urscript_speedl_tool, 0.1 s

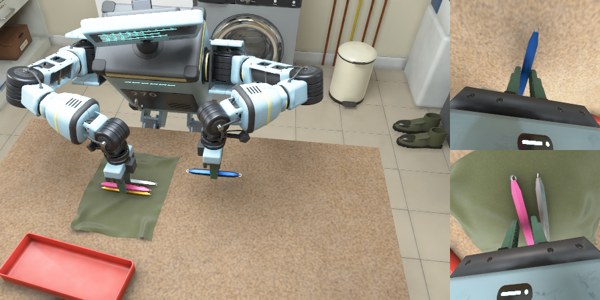R -298 960 815, -1 100 0, 17 0 99, 26. L -26 909 826, 0 100 1, -11 1 -99, 19. Base. Camera 995, 0 70 71, 100 -1 0

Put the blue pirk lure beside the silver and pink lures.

speedl(in_tool([-0.001, -0.001, -0.090, 0.00, 0.00, 0.00]), a=5) # right
rq_move(195) # right
speedl(in_tool([0.000, 0.000, 0.000, 0.00, 0.00, 0.00]), a=5) # left
rq_move(237) # left
set_base([0.000, 0.000, 0.00])
